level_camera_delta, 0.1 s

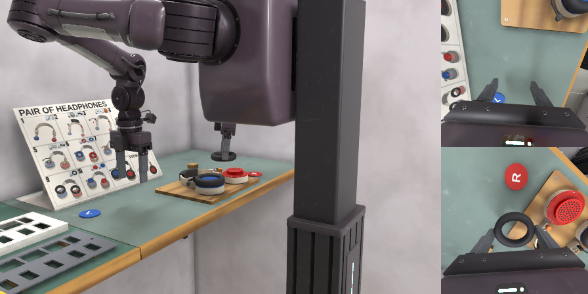R 9 299 1391, -13 99 0, 5 1 -100, 87. L -238 288 1071, 0 100 0, 82 0 -57, 70. Base. Camera 375, 0 20 98, 100 1 0

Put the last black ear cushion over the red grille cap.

R514494448499500500490 L500500500 B500500500
